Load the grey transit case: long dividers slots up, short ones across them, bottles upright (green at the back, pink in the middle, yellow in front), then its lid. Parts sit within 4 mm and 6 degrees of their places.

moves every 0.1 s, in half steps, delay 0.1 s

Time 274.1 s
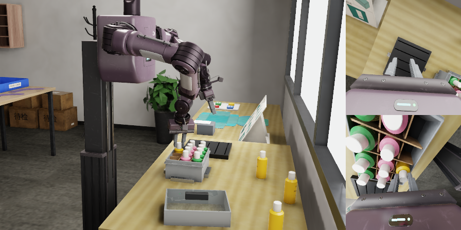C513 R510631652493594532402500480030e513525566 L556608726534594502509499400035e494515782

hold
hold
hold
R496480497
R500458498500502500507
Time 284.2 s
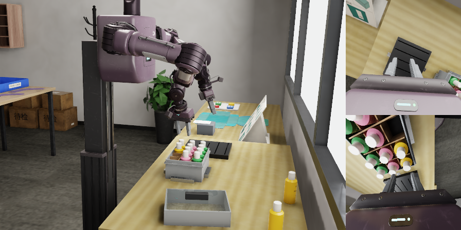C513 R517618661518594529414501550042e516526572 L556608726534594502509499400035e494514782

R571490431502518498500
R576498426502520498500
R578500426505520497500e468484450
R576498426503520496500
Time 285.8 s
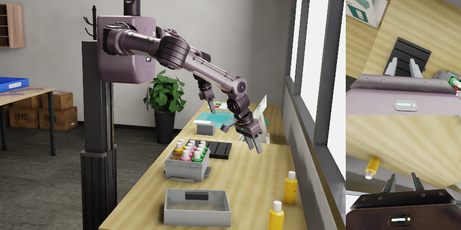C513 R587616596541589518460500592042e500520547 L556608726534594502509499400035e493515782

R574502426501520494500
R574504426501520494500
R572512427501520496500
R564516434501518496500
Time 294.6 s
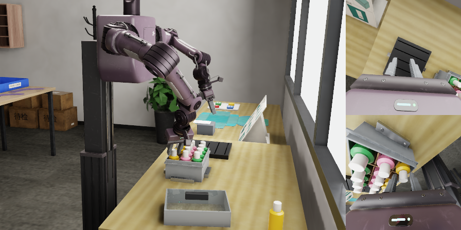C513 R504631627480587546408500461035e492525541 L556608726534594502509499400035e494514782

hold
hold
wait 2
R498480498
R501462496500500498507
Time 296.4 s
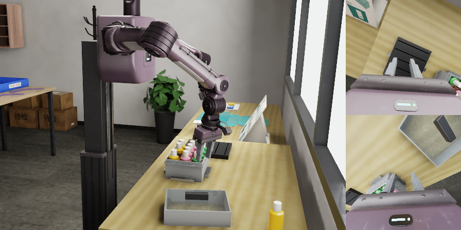C513 R533621580488598513428500431042e490509538 L556608726534594502509499400035e493515782

R557502406486482485500
R561498407487480483500e504502503
R561498409487480483500e502510500
R559500409489482484500
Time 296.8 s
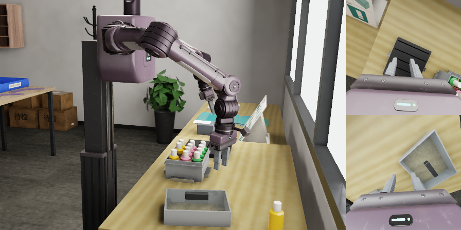C513 R547621559498600502439501420042e489510538 L556608725534594502509499400035e493514782

R559500409489480484500
R561498409489480484500
R560498411491480482500e508522503
R560500411491480482500e509526508
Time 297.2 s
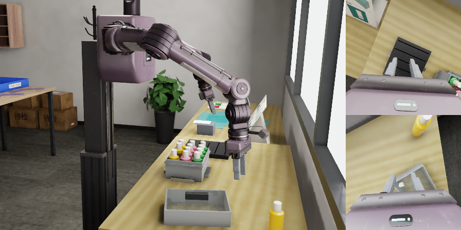C513 R561621539510599495452500412042e491511539 L556608725534594502509499400035e493514782

R559500409491480482500
R560498411493480481500
R559502417493482481500
R554504424493484483500
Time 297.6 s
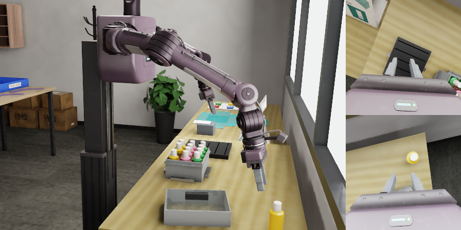C513 R575621518524597492466501406042e493516541 L556608725534594502509499400035e493515782

R538506444496486487500
R522506465497492491500
R509504485499496494500
hold
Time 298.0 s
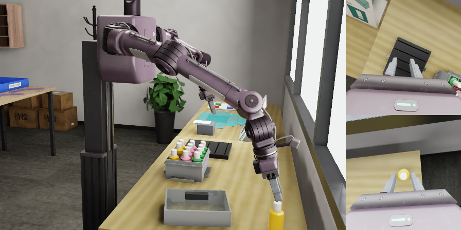C513 R583623507533594492475500403042e499524547 L556608725534594502509499400035e493515782

hold
hold
R498498502
hold
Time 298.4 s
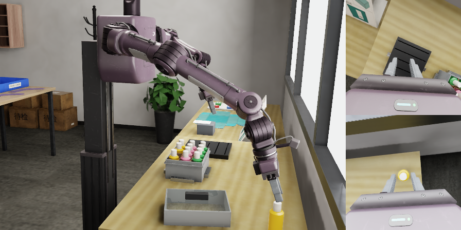C513 R583623507534594492475501403042e499524547 L556608725534594502509499400035e493515783

R495504503
R493516505498502502500
R493526505
R495530503
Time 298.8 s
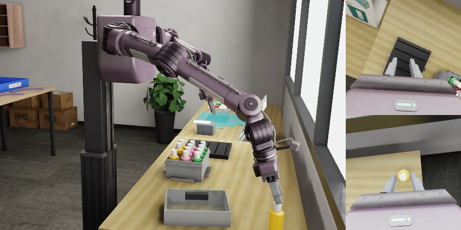C513 R583626508533594491474500403042e499525548 L556608725534594502509499400035e493515782

R496526501500500500478
R497520504
R495510503
R495502503
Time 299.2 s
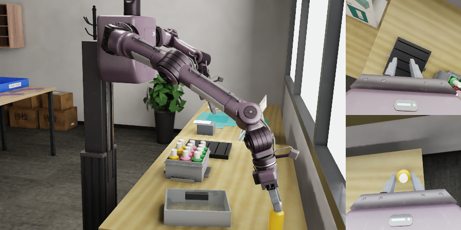C513 R583632508532594491474500403038e501532552 L556608725534594502509499400035e493515782

hold
hold
hold
R494498501500500500495
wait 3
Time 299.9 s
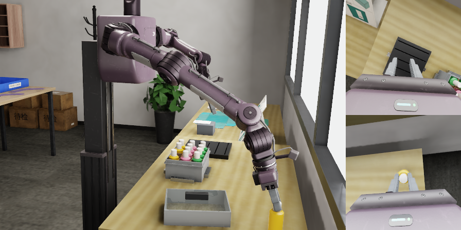C513 R583632508533594491474500403023e502532552 L556608725534594502509499400035e493515782

hold
R491498503
R491496505
hold
hold
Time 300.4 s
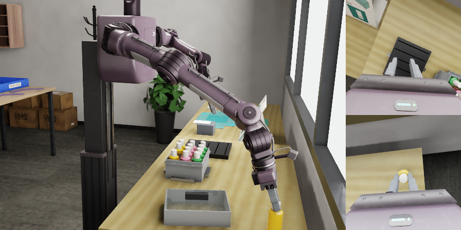C513 R583632508532594491474500403023e501531551 L556608725534594502509499400035e493515782

hold
R495478503500498498500
R493456505
R491428507500496500500
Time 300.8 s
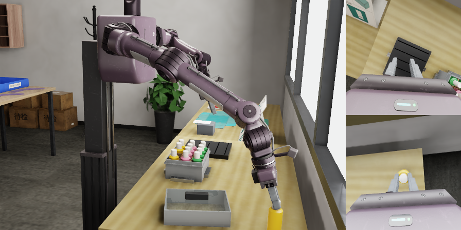C513 R583629508533594491475500403023e500529550 L556608725534594502509499400035e493515782

R487410516500492500500
R481402529500492500500
R472408544500492500500
R463420559500492500500
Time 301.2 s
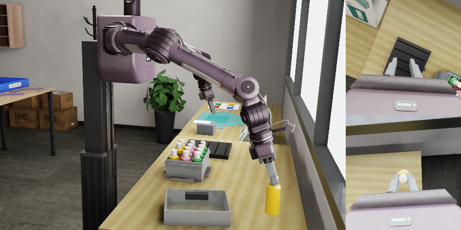C513 R580610513534594493480499402023e492514540 L556608725534594502509499400035e493515783

R457434570502492500500
R452452579502492500500
R448466586500492500500
R448480590500492500500
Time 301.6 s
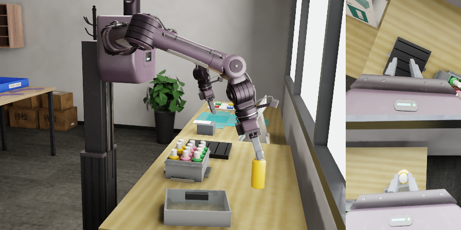C513 R569597532534594495487499401023e475503531 L556608725534594502509499400035e493515782

R445490592502492502500
R445496592502492502500
R447498592500492500500
R445500592500492500500
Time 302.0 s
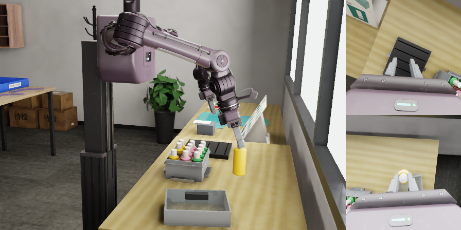C513 R559595550534594497492499400023e469503529 L556608725534594502509499400035e493515782

R446498590502492500500
R446498590502492500500
R446498590500492500500
R443500592500492500500
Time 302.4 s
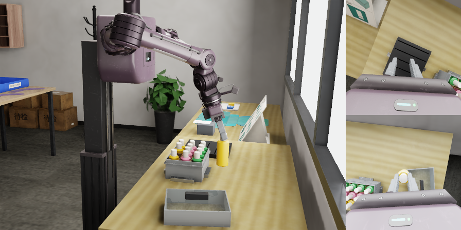C513 R547595570534594499498500400023e467504528 L556608725534594502509499400035e493515782

R443500592500492500500e532490512
R446498590500492500500
R446498590502492500500
R446500590502492500500
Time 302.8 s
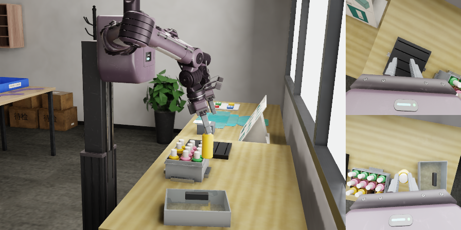C513 R535595590535594501504499400023e473502531 L556608725534594502509499400035e493515782

R446498590500492500500
R446498590500492502500
R446500590500492502500e594490567
R446498590500492500500e595492582
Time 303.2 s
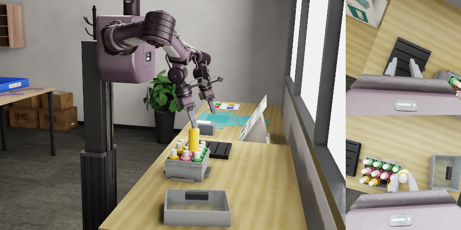C513 R522596613534594503512500401023e495501543 L556608725534594502509499400035e494514782

R444498590500492500500e594498600
R444500588502492500500e586498614
R449506582502494500500e573484628
R458530564500494500500e555500613
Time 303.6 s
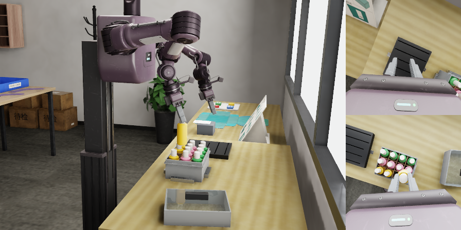C513 R512596631533594506517500401023e510500561 L556608726534594502509499400035e493515782

R470552542500494500500e535530579
R482550519502496500500e518544536
R493536505502496500500e507532507
R496518497
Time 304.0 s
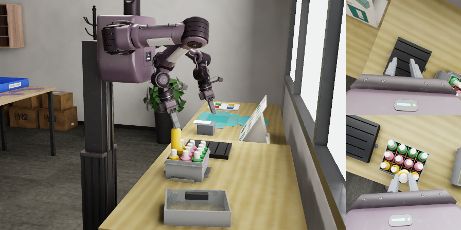C513 R507606640533594507520500402023e519504580 L556608726534594502509499400035e494515782

R496504497
hold
hold
hold
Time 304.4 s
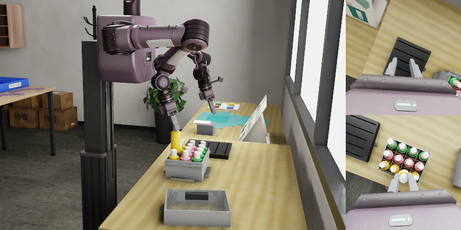C513 R507607639533594507521500402023e519506580 L556608725534594502509499400035e494515782

R498498498
R501498496
hold
hold
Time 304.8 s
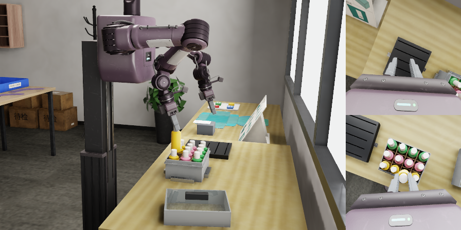C513 R508607639533594507521500402023e519506579 L556608726534594502509499400035e494515782

hold
hold
R501508496
R501516494500500498500
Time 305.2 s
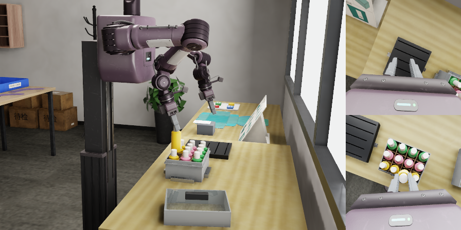C513 R508608639533594507521500402023e519506579 L556608726534594502509499400035e494515782

R499520494
R498524498
R498538500
R496554499
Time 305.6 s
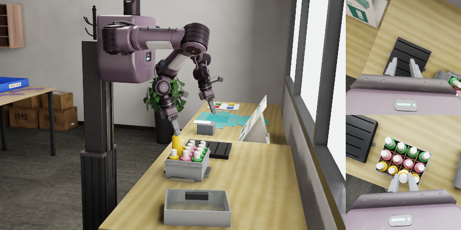C513 R509613638534594507521500402023e519510578 L556608725534594502509499400035e494515782

R496562499
R496562499
R496550497
R496534497502500500512
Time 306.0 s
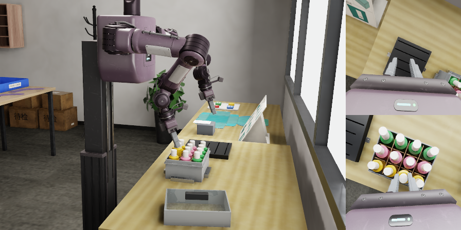C513 R508628639534594507521500402023e519521579 L556608726534594502509499400035e494515782

R498520500
R498512500500500500500e497512495
R496506497e495512491
Re497504495
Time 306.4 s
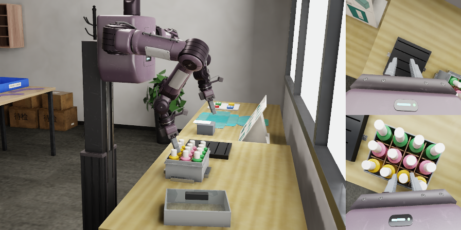C513 R508632639533594508521500402035e518523578 L556608726534594502509499400035e494514782

hold
hold
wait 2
R498478500
R498456498500500500511
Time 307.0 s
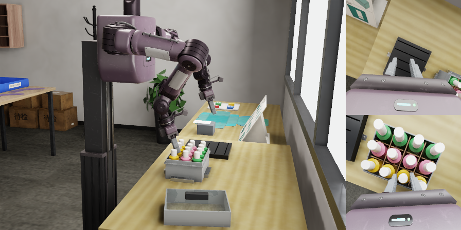C513 R508631638533594508521500402035e518524578 L556608726534594502509499400035e494515782

R499438482499502504500
R503430462499504506500
R508446432497506508500
R512468407498508510500e439456386
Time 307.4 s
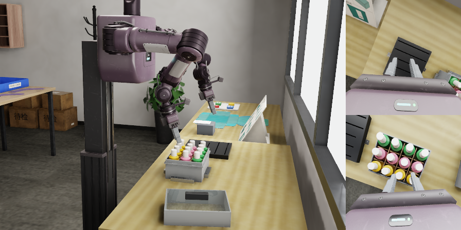C513 R509618633531595506519500402046e517515571 L556608726534594502509499400035e494515782

R516484395500508510500e403490359
R515496391498506510500e379520365 Le504498499
R515500391498506510500e373522388
R517502391499508508500e378512420
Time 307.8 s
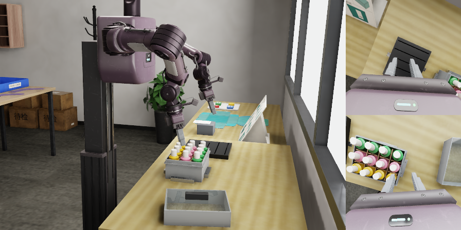C513 R513615610523597504514501401046e496511544 L556607725534594502509499400035e493515782

R517502393497508508500e394504443 Le504500499
R517500393496506510500e413494464
R517502391498506510500e427486475
R517504391498508510500e442492484
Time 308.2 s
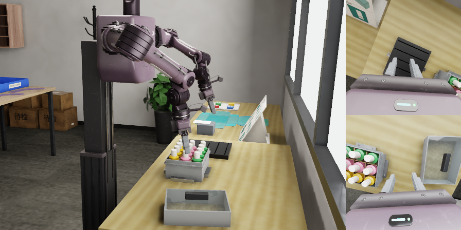C513 R517615585516599501509500400046e472512530 L556608726534594502509499400035e493515782

R517506393498508510500e458502487
R516512395498508510500e469510493
R516522397498508510500
R513532401498506510500
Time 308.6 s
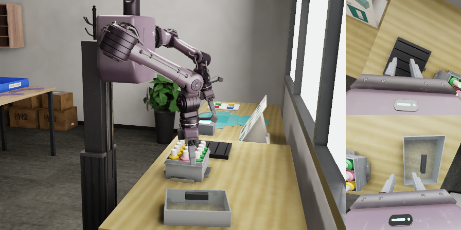C513 R521618562509600500502500400046e461512527 L556608725534594502509499400035e494515782

R513548415501506508500
R509560435501506508500
R505556462499504506500
R500540486497504504500
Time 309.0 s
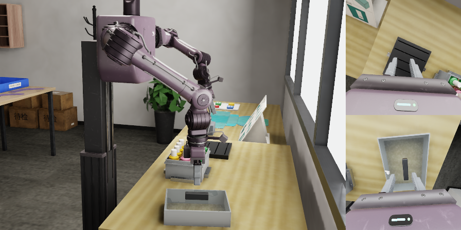C513 R524629544501600500498500400046e464515527 L556608725534594502509499400035e494515782

R496520497
hold
hold
hold
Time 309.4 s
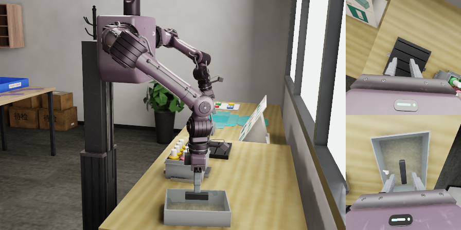C513 R524633544500600499497499400046e467517528 L556608725534594502509499400035e493515782

R498510500500498500500
R500524500
R498530500
R498530502502500498460
